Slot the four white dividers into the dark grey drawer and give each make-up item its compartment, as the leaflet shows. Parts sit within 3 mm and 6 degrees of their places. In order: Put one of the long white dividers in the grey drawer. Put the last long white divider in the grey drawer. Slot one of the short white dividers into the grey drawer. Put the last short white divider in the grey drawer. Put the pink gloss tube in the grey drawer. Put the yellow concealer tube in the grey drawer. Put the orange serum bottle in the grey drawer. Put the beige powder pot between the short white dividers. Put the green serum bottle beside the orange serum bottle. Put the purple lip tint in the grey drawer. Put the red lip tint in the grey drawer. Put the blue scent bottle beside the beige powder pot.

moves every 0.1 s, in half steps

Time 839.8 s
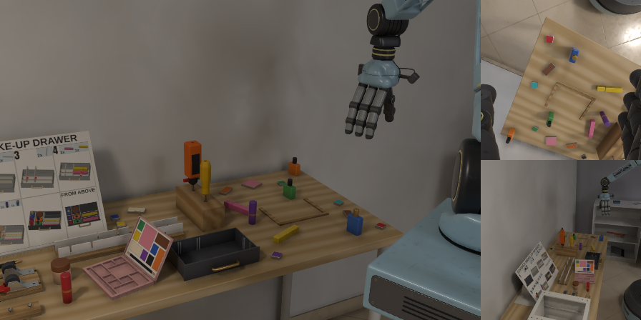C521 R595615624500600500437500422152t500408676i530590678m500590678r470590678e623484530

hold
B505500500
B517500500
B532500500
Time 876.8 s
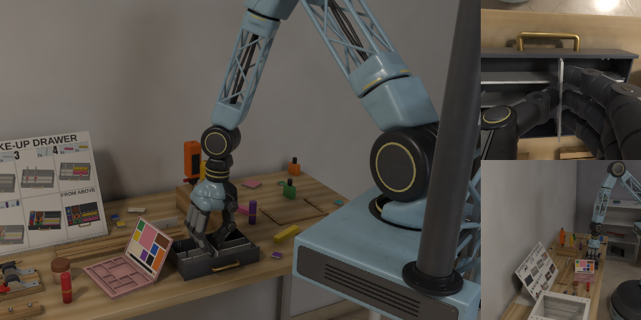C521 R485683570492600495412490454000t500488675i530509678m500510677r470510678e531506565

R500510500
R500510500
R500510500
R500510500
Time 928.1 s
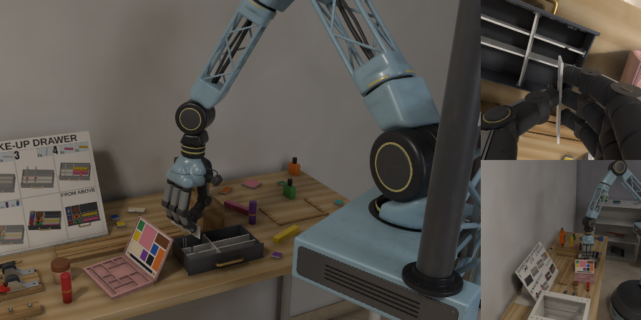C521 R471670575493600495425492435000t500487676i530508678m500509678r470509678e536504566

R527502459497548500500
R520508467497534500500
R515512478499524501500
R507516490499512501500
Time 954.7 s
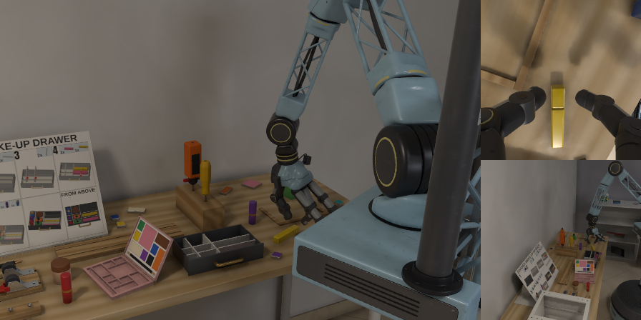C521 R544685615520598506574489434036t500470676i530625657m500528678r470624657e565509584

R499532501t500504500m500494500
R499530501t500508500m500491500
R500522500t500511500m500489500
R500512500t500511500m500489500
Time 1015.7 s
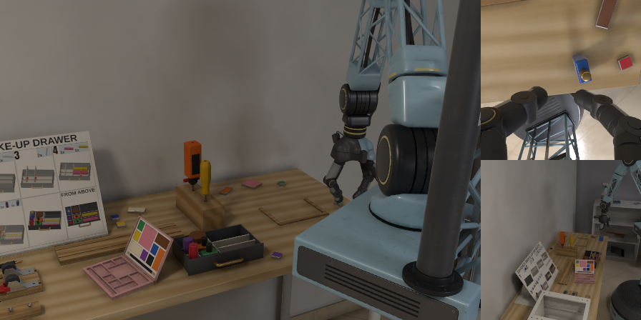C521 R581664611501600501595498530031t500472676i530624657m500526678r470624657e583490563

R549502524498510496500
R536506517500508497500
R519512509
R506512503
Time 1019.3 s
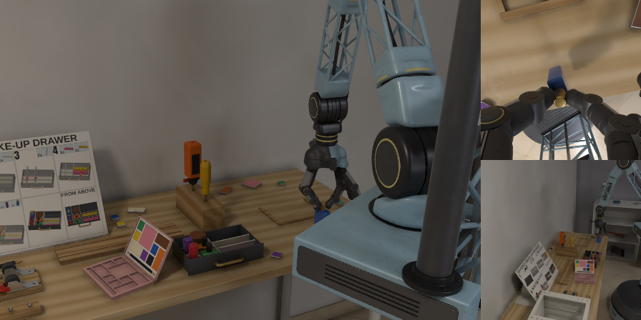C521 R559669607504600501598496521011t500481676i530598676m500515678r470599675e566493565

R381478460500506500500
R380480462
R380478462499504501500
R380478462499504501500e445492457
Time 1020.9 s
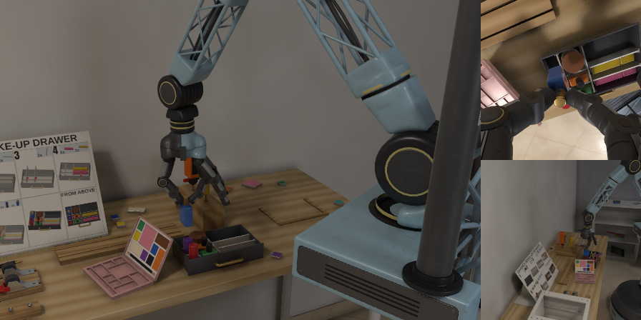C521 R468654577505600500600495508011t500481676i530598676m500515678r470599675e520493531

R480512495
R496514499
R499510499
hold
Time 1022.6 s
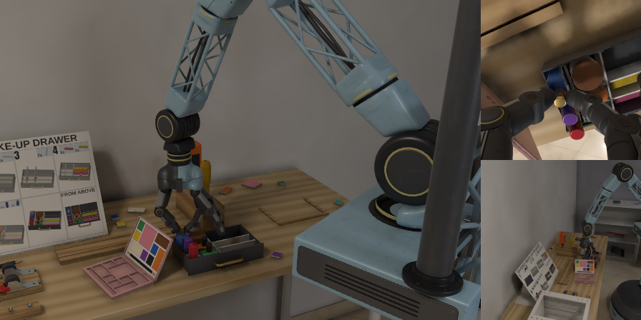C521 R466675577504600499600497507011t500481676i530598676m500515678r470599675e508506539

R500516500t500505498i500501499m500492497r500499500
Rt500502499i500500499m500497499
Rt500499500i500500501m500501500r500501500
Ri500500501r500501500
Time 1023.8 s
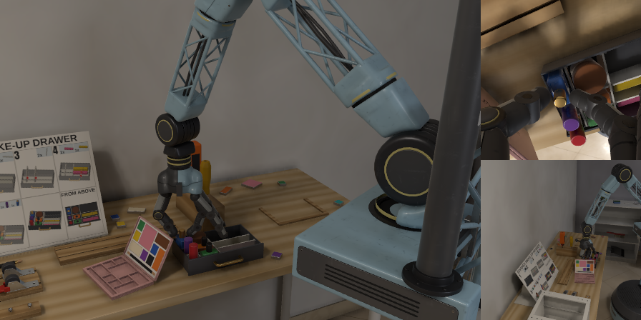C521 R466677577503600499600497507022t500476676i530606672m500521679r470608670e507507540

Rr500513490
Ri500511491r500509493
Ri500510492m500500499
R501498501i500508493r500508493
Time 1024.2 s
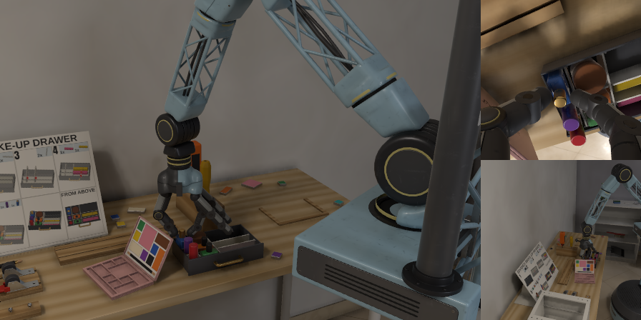C521 R466677577503600499600497507022t500476676i530618662m500521679r470618663e507507540

R501484501i500504496r500505496
R503468500500498500500r500503497e522476494
R514448500501492501500
R531434502500488500500t500498500i500503497m500502500
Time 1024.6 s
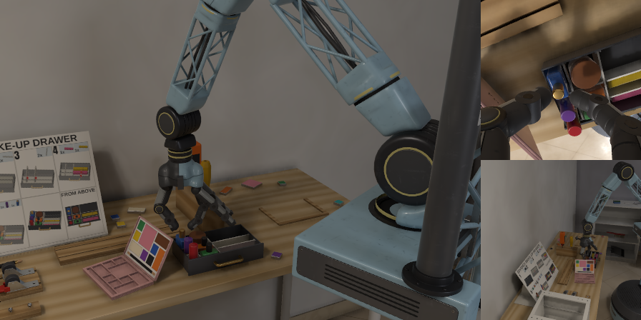C521 R468671577503600500600497509022t500477676i530620661m500521678r470624658e511502538

R544420503499482501500t500494500i500503497m500506500
R550410505499478501500t500491500i500503497m500509500
R553408505499476501500t500489500i500503497m500511500
R551410504499478501500t500488500i500503497m500512500
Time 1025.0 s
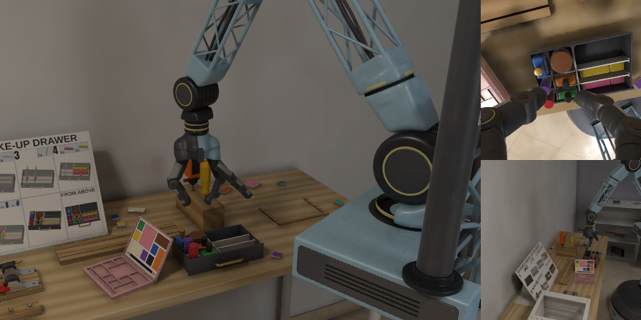C521 R478652578501600500597499524037t500469676i530618663m500529678r470624657e528489534

R545422504499480501500t500490500i500506494m500509500
R538432503500484500500
R530444503500486500500
R524454503500488500500
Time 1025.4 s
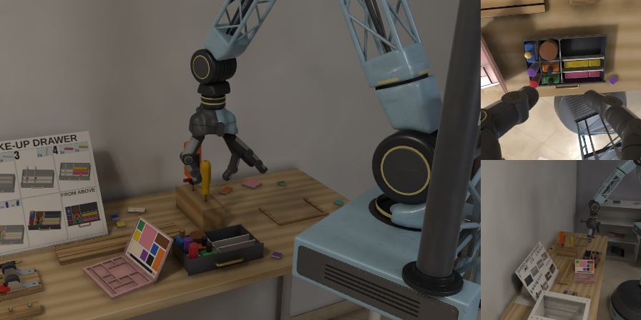C521 R486637579500600500593500537054t500460676i530618662m500538678r470624657e542481527

R519466504499492499500
R513478501499496499500
R506490500500498500500
hold
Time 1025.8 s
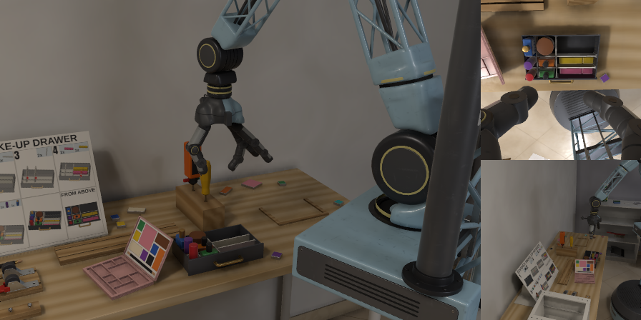C521 R489632579500600500591500541055t500460676i530619662m500538678r470624657e547478525

hold
hold
hold
hold
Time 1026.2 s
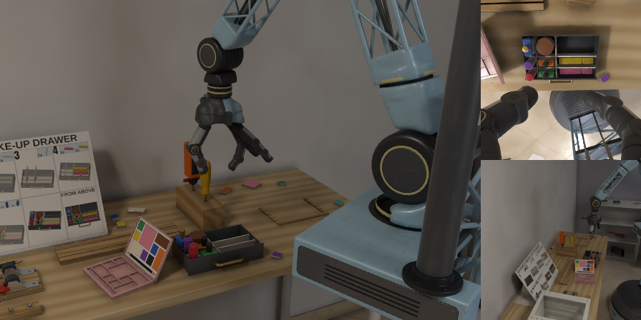C521 R489632579500600500591500541055t500460676i530619662m500538678r470624657e547478525

hold
hold
hold
hold
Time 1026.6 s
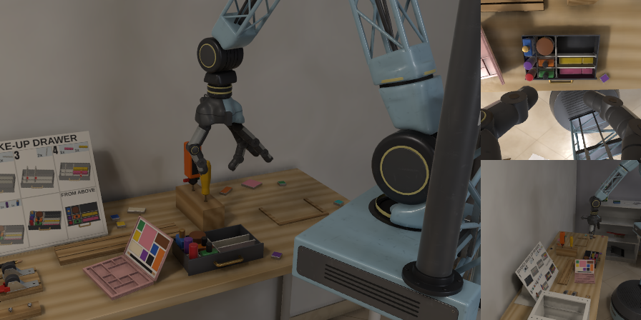C521 R489632579500600500591500541055t500460676i530619662m500538678r470624657e547478525

done
